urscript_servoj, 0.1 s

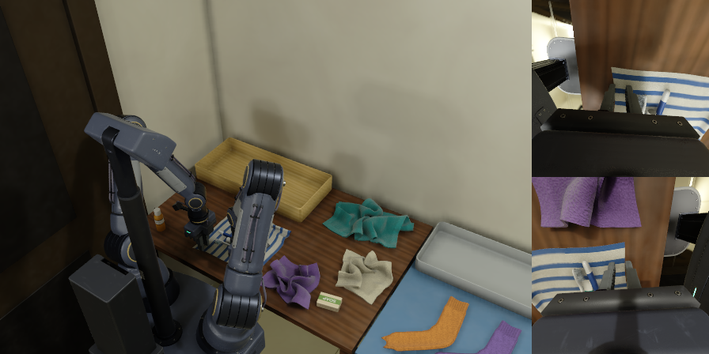R joints -33 41 1 120 -31 34 -27, 328 -17 22, 0 0 -100, -100 0 0, 18. L joints -7 28 3 132 -44 32 -41, 325 164 21, 0 1 -100, 100 0 0, 18. Torso joints 493. Base. Camera -607 -828 1376, 62 47 -63, 57 -82 -5
servoj([-0.5816, 0.7240, 0.0127, 2.0976, -0.5454, 0.5923, -0.4784]) # right
rq_move(213) # right
servoj([-0.1220, 0.4887, 0.0476, 2.2961, -0.7657, 0.5534, -0.7083]) # left
rq_move(214) # left
set_torso([0.493])
set_base([0.000, 0.000, 0.0000])

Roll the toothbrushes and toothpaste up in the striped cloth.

servoj([-0.5789, 0.7307, -0.0043, 2.1109, -0.5651, 0.5641, -0.4730]) # right
servoj([-0.1017, 0.4952, 0.0360, 2.3054, -0.7806, 0.5265, -0.7207]) # left
set_base([0.000, 0.000, 0.0001])
